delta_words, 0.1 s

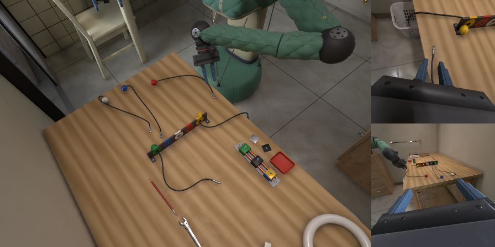R -458 694 1117, 35 15 -92, -91 -18 -38, 110. L 29 838 716, 15 77 -62, -97 0 -23, 26. Camera 1642, -9 86 50, 100 10 0

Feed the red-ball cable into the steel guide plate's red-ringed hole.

R right 0 tipaway 0 L right 1 down 8 near 6
